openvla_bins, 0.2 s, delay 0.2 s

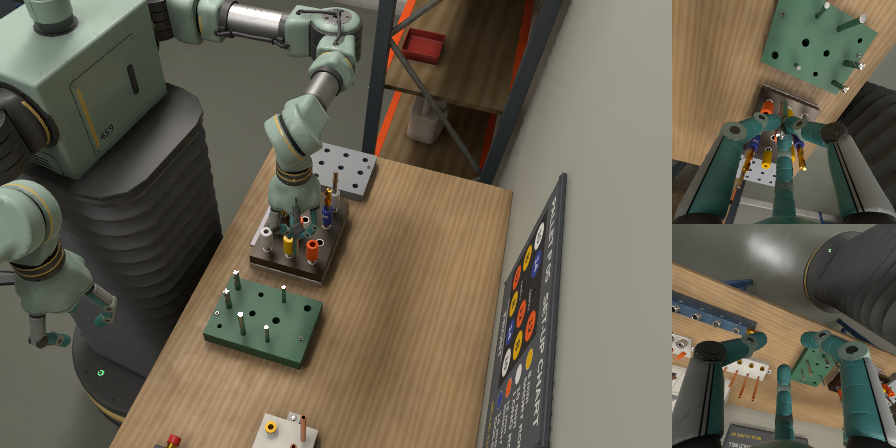R -377 142 836, -5 62 78, 41 -70 58, 45, tips 0 -31 146, 26 15 146, -26 15 146. L -76 10 1064, -5 62 78, -81 43 -40, 6, tips 0 10 146, 11 -6 146, -10 -5 146. Base. Camera 1041, 5 -62 -78

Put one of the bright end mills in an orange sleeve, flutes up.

128 128 128 128 128 128 80 128 128 128 128 128 128 128 128 128 130 131 136 128 128 128 0 128 128 128 128 128 128 128 128 128 128 128 128
